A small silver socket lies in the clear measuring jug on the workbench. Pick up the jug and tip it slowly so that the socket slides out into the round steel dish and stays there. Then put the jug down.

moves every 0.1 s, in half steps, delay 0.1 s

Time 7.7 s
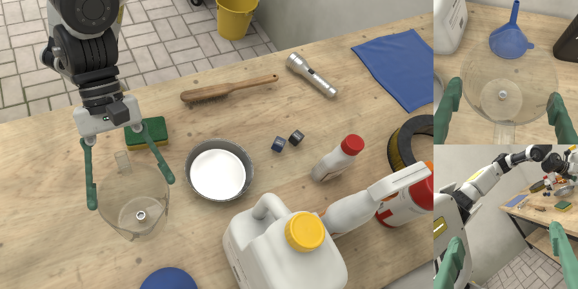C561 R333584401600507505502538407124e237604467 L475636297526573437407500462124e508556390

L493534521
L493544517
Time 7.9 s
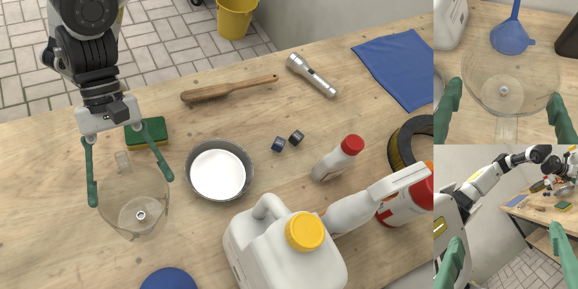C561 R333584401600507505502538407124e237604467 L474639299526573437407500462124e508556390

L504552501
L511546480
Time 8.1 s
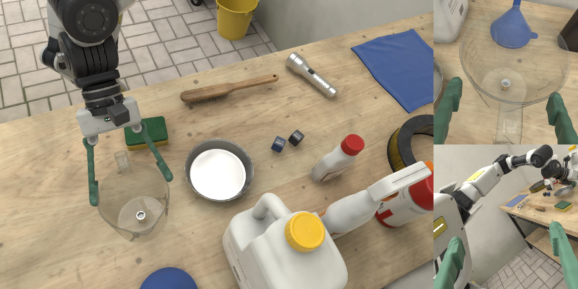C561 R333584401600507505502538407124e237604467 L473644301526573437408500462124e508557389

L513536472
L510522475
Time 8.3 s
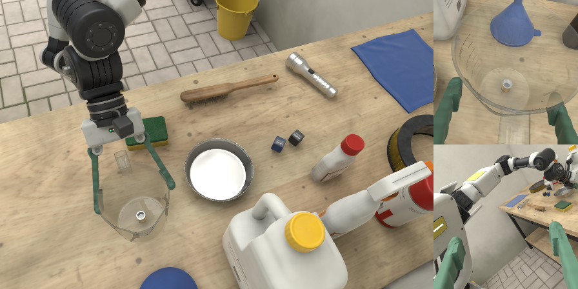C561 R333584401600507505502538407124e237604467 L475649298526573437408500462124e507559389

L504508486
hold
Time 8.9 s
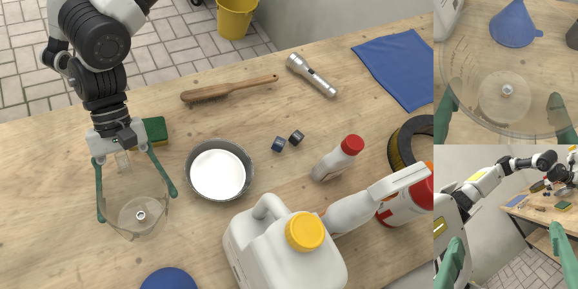C561 R333584401600507505502538407124e237604467 L476651296526573437408500462124e507561388

L500500500
L500500500500500500460
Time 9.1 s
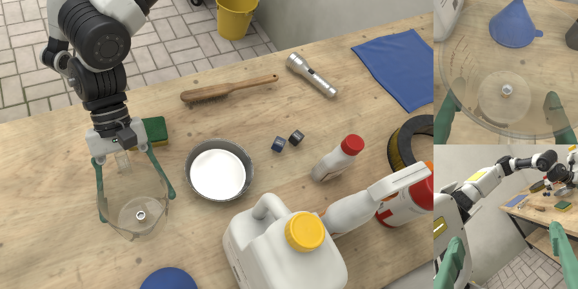C561 R333584401600507505502538407124e237604467 L476651296526573437408500462110e507561388

L500500500500500500490
L500496500500500500490
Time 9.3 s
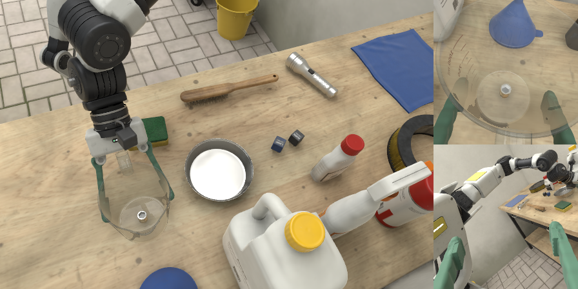C561 R333584401600507505502538407124e237604467 L476651296526573437408500462108e507561388

L500474500500500500490
L500448500
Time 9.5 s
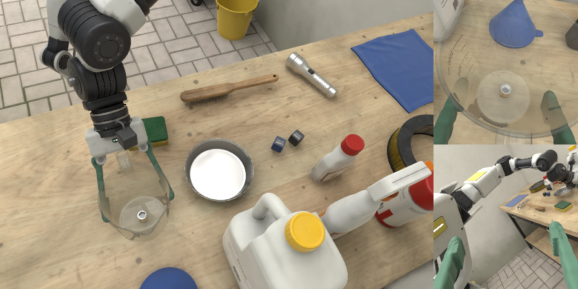C561 R333584401600507505502538407124e237604467 L476650296526573437408500462108e507561388

L500430500e505470509
L500430502e502466511
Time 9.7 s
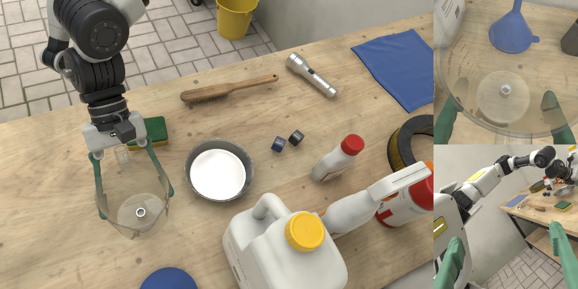C561 R333584401600507505502538407124e237604467 L476644296526573437407500462108e508559389

L500454500e499478504
L500484500e500498502
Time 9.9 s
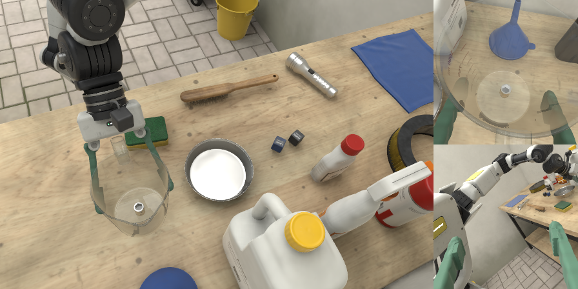C561 R333584401600507505502538407124e237604467 L476636296526573437407500462108e508556390

L500498498500500500500e500504498
hold
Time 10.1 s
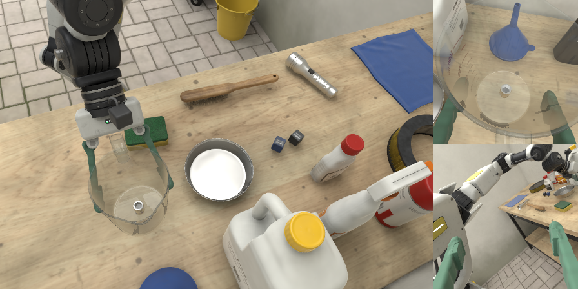C561 R333584401600507505502538407124e237604467 L476636296526573437407500462108e508555390

hold
L501498504500492500500
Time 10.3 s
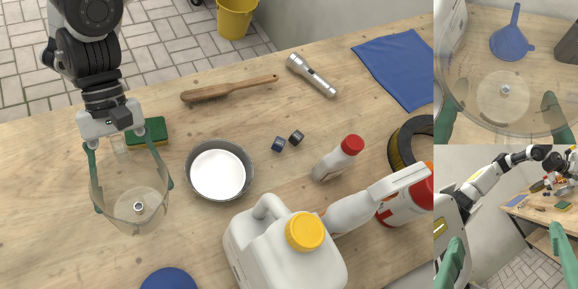C561 R333584401600507505502538407124e237604467 L476636295526573437407500462108e508555390

L505500509500482500500
L506500511500472500500
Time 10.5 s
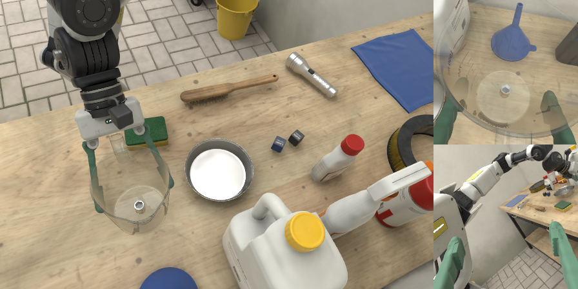C561 R333584401600507505502538407124e237604467 L476636296528573438409500459108e507555389

L508500515500466498500
L509498518500464498500e443484465
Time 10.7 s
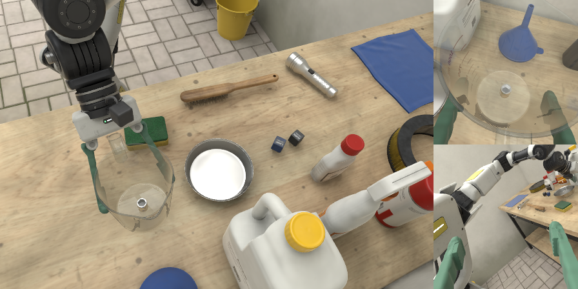C561 R333584401600507505502538407124e237604467 L477636297534573441414499449108e504554387

L509498518500462498500e437478466
L509498518500462500500e431474465
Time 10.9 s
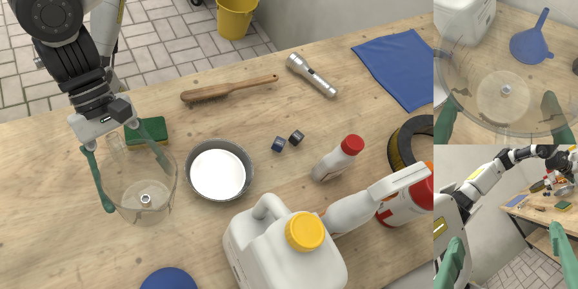C561 R333584401600507505502538407124e237604467 L478636299542573446422500438108e499553383

L509500520502462500500e430468471
L509498518502462500500e429468475
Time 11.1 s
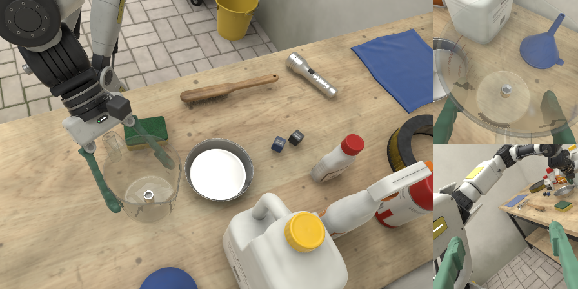C561 R333584401600507505502538407124e237604467 L479636301549573453431500427108e492550380

L507494517502464500500e430462481
L509494520503464505500e440470484
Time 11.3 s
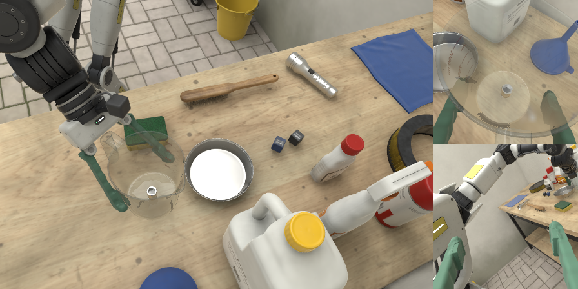C561 R333584401600507505502538407124e237604467 L480636303555574461442500418108e485547377

L507492517507464509500e453476490
L507492517508466513500e470484495
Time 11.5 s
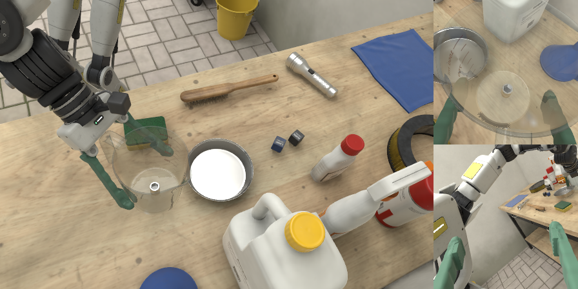C561 R333584401600507505502538407124e237604467 L481635305558576469454500411108e478543376

L505490517507470517500e484484499
L504488515507472521500e495484503
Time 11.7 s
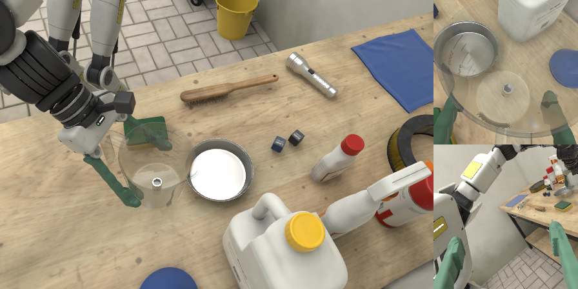C561 R333584401600507505502538407124e237604467 L482635307557580479465500406108e474542375

L502486512506474523500e501488504
L502488512506476525500e511492506
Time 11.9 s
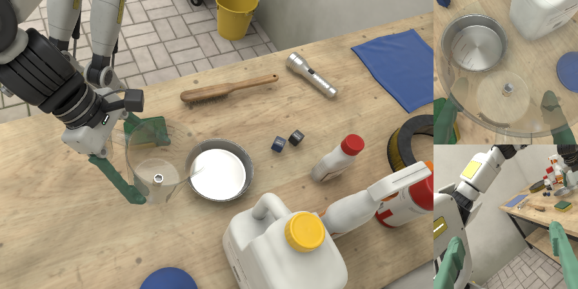C561 R333584401600507505502538407124e237604467 L482633308551585486475500403108e474540375

L500488512506480527500e523494510
L500488510504482529500e531496511
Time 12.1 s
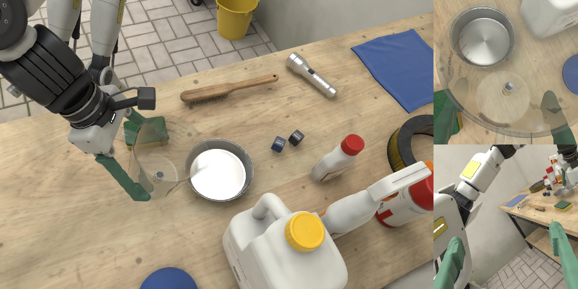C561 R333584401600507505502538407124e237604467 L482632310544590493483500401108e475539376

L501490508504482529500e533502511
L501490506504484529500e531502511
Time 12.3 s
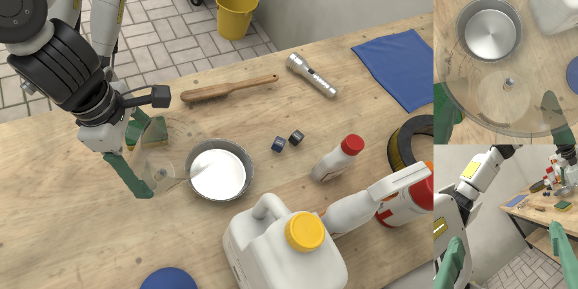C561 R333584401600507505502538407124e237604467 L482631311534594496490500401108e478539377

L501492508502486529500
L499492506500486528500
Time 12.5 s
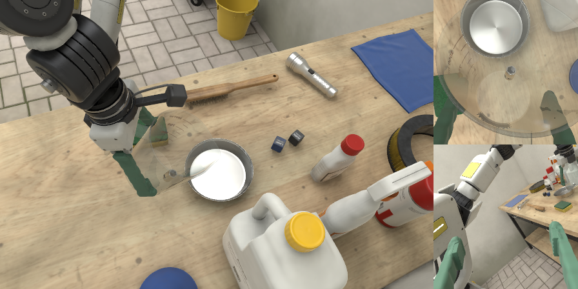C561 R333584401600507505502538407124e237604467 L482630311524597499496500400108e482539378

L499492506500486526500
L499494506500488528500
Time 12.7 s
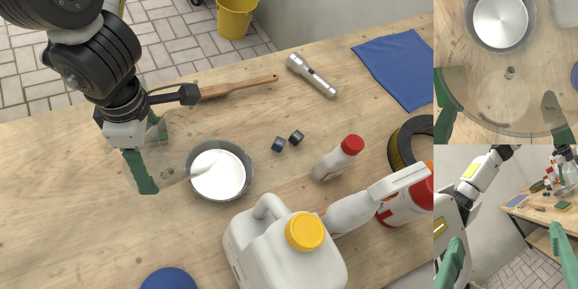C561 R333584401600507505502538407124e237604467 L482630312514599500501500400108e486539380

L497496506500490528500
L499496504500490528500
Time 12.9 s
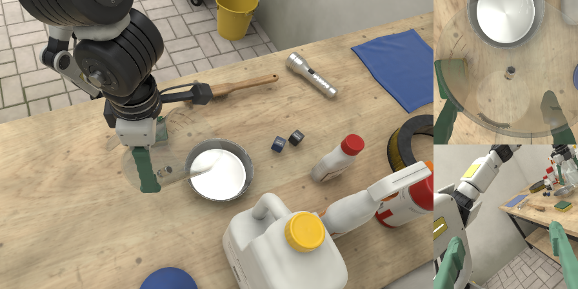C561 R333584401600507505502538407124e237604467 L482629313503600500505500400108e490540382

L500496502498490528500
L498498502496492528500
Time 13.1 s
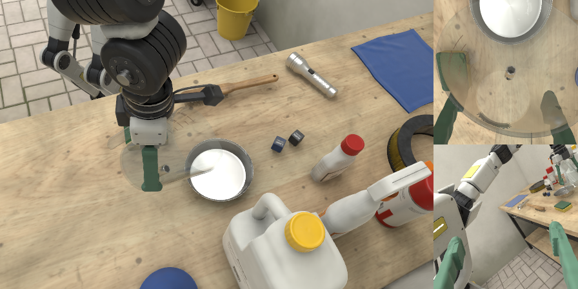C561 R333584401600507505502538407124e237604467 L482629313493600500509500400108e494542384

L497498504496492528500
L497498504498494528500
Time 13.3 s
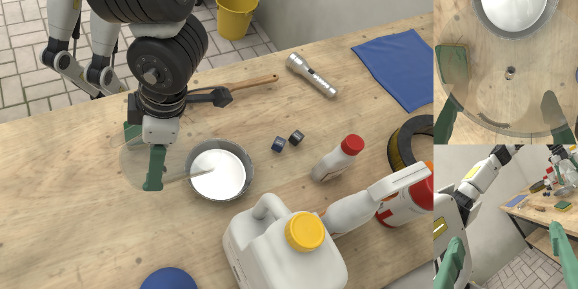C561 R333584401600507505502538407124e237604467 L482629313483599498512500401108e499544386

L498500502498494526500
L498502500496494526500
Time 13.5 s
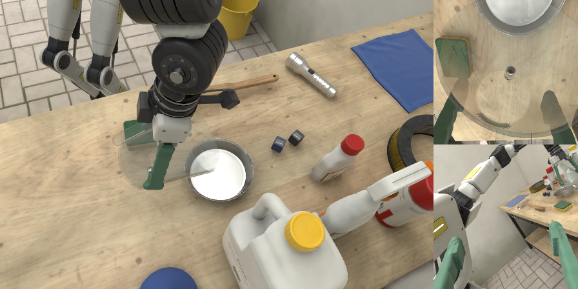C561 R333584401600507505502538407124e237604467 L481629313473596496514500401108e503546388

L498502502496496526500
L498502502496498528500
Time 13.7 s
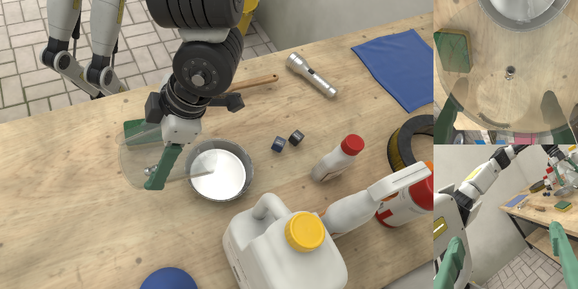C561 R333584401600507505502538407124e237604467 L481629313464593494516500401108e506548390

L498502502496498526500
L498504500494498525500
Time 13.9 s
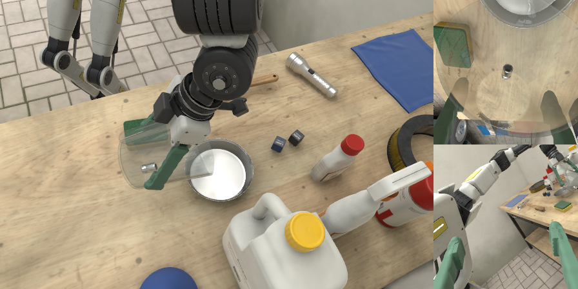C561 R333584401600507505502538407124e237604467 L481629314455589493517500401108e509551392

L498506500496498526500
L504506501496498524500
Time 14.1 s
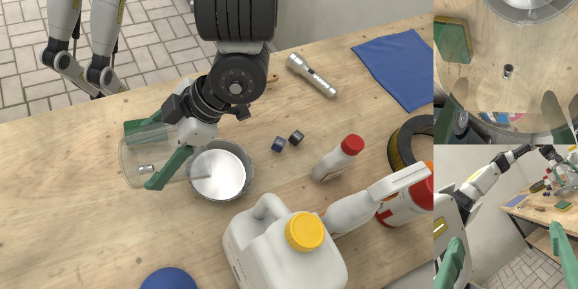C561 R333584401600507505502538407124e237604467 L481630314447584491517500402108e512554394

L510506502497500522500
L512504504495500521500
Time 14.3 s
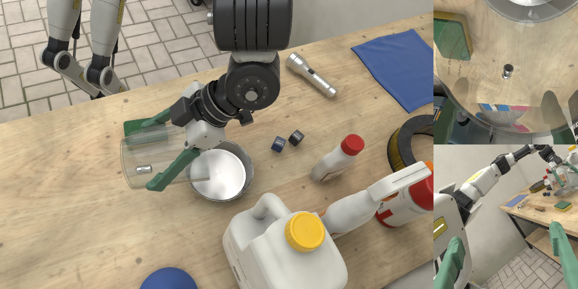C561 R333584401600507505502538407124e237604467 L481631314440579490518500402108e514556395

L512502502495500521500
L512498502497500522500
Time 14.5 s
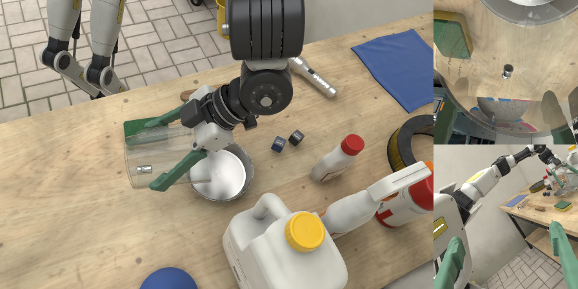C561 R333584401600507505502538407124e237604467 L482631314434574488518500402108e515558395

L510494502497500520500e506508503
L510490502497500518500
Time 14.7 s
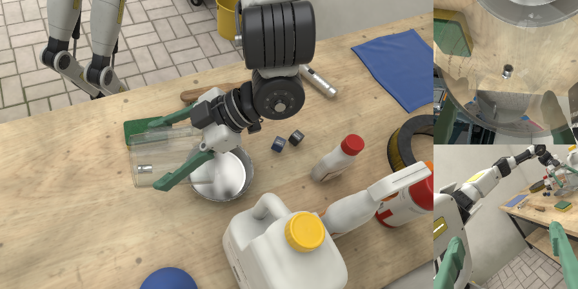C561 R333584401600507505502538407124e237604467 L484631314428568487517500402108e515560395

L512488504497500518500
L512488502497500518500
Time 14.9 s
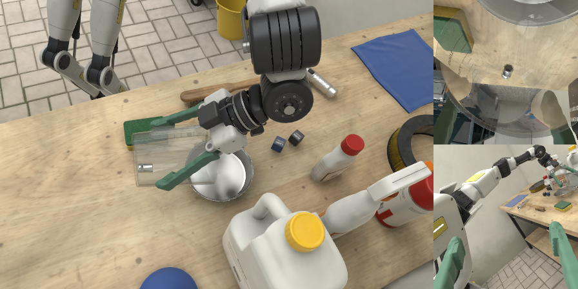C561 R333584401600507505502538407124e237604467 L485630314424563487517500402108e516561396

L512490502497500516500
L510490502498498514500
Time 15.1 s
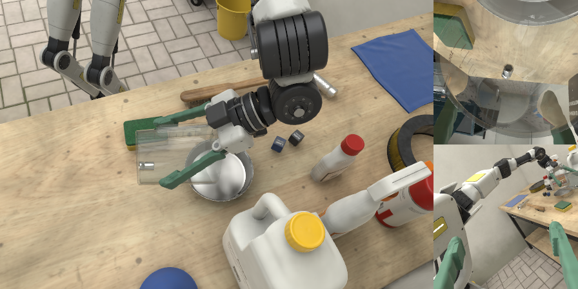C561 R333584401600507505502538407124e237604467 L486629315420558486517500401108e515562395

L510492502498498514500
L510492504496500514500
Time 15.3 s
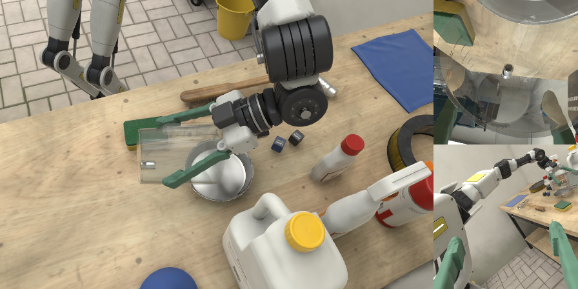C561 R333584401600507505502538407124e237604467 L487628315417554485518501402108e516563396

L510494504496500512500
L510492502498500512500
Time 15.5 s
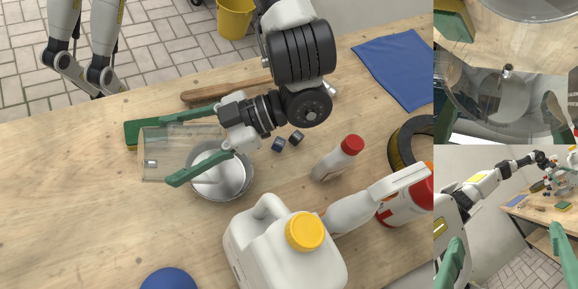C561 R333584401600507505502538407124e237604467 L488627315414549485518500402108e516565396

L510494502498500510500
L508494501498500510500
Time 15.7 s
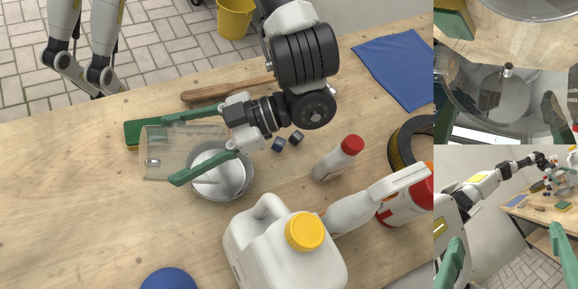C561 R333584401600507505502538407124e237604467 L489626315412546484518500402108e516566396

L506494501499500508500
L506494501499500508500
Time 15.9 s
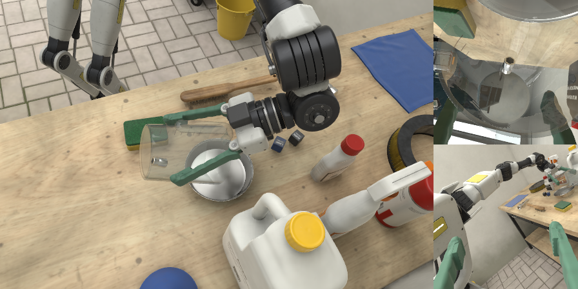C561 R333584401600507505502538407124e237604467 L490626315411543484518500402108e516567395

L506494501499500508500
L506496501499500506500
